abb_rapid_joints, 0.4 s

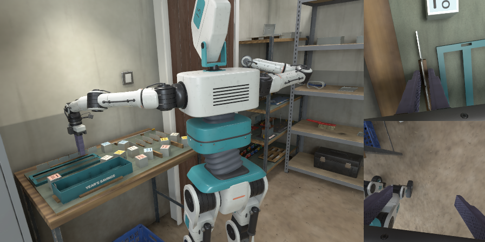R joints 104 84 -81 135 -73 105 -127, 288 -330 219, 0 0 -100, 0 -100 0, 128. L joints 87 58 -109 39 106 -76 -88, 494 615 39, 0 0 -100, -92 -39 0, 16. Torso joints 405. Base. Camera -864 523 566, 89 -34 -29, -37 -93 -6
T_ROB_R: MoveAbsJ [104.0,84.4,-81.2,134.6,-72.7,104.9,-127.3], vmax, fine, tool0;
T_ROB_R: g_MoveTo 128.0;
T_ROB_L: MoveAbsJ [87.5,58.3,-108.7,39.3,105.8,-76.2,-87.6], vmax, fine, tool0;
T_ROB_L: g_MoveTo 16.1;
Set_torso [404.9];
Set_base [0.0,0.0,0.0];

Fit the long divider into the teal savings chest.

T_ROB_L: MoveAbsJ [87.8,58.5,-108.9,40.1,105.2,-76.0,-86.8], vmax, fine, tool0;
T_ROB_L: g_MoveTo 0.1;
